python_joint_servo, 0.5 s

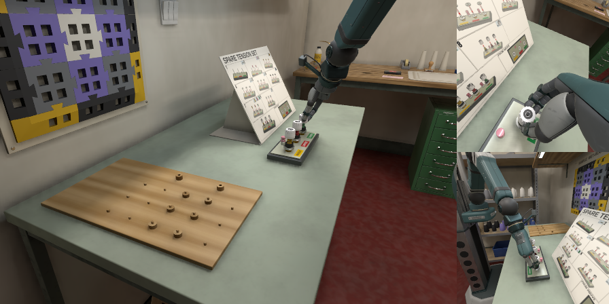R joints 60 48 92 11 46, 405 -537 83, 39 19 -90, -11 -96 -25, 22, tips 10 28 124, 24 65 125, 6 66 126. Torso joints 655. Base. Camera 316 395 375, 32 -85 -42, -93 -36 0
arm.servo_j([1.054, 0.830, 1.609, 0.188, 0.802])
arm.gripper.move(0.022)
arm.move_thumb(0.010, 0.028, 0.124)
arm.move_index(0.024, 0.065, 0.125)
arm.move_middle(0.006, 0.066, 0.126)
torso.move(0.655)
base.move(0.000, 0.000, 0.000)

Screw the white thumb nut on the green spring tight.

arm.servo_j([1.053, 0.832, 1.606, 0.194, 0.807])
arm.gripper.move(0.037)
arm.move_thumb(0.014, 0.020, 0.124)
arm.move_index(0.023, 0.072, 0.126)
arm.move_middle(0.006, 0.073, 0.126)
